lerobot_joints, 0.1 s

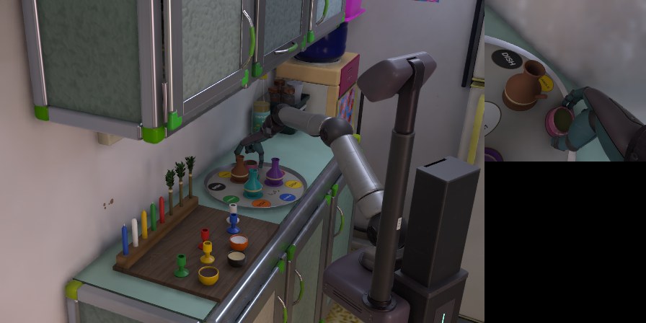R joints 12 57 0 42 32 58 -59, 774 -55 29, 0 0 -100, 82 57 0, 65, tips 15 5 125, 24 86 126, 6 86 125, -10 41 59, -22 41 52. Torso joints 549. Base. Camera -867 1236 976, 72 -55 -41, -60 -80 3
{"j1.pos": 11.9, "j2.pos": 57.5, "j3.pos": -0.3, "j4.pos": 41.7, "j5.pos": 31.9, "j6.pos": 57.7, "j7.pos": -58.6, "grip.pos": 68, "thumb_x.pos": 14.9, "thumb_y.pos": 5.1, "thumb_z.pos": 124.7, "index_x.pos": 24.1, "index_y.pos": 85.6, "index_z.pos": 125.6, "middle_x.pos": 6.4, "middle_y.pos": 85.6, "middle_z.pos": 125.4, "ring_x.pos": -9.9, "ring_y.pos": 40.7, "ring_z.pos": 58.6, "little_x.pos": -22.0, "little_y.pos": 40.6, "little_z.pos": 52.1, "t1.pos": 549.4, "forward.pos": 0.0, "left.pos": 0.0, "turn_left.pos": 0.0}

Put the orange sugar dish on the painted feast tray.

{"j1.pos": 11.9, "j2.pos": 57.4, "j3.pos": -0.3, "j4.pos": 41.7, "j5.pos": 31.9, "j6.pos": 57.7, "j7.pos": -58.7, "grip.pos": 69, "thumb_x.pos": 15.0, "thumb_y.pos": 5.8, "thumb_z.pos": 124.6, "index_x.pos": 24.1, "index_y.pos": 87.8, "index_z.pos": 125.5, "middle_x.pos": 6.3, "middle_y.pos": 86.9, "middle_z.pos": 125.3, "ring_x.pos": -10.1, "ring_y.pos": 40.5, "ring_z.pos": 62.0, "little_x.pos": -21.0, "little_y.pos": 38.6, "little_z.pos": 56.1, "t1.pos": 549.4, "forward.pos": 0.0, "left.pos": 0.0, "turn_left.pos": 0.0}
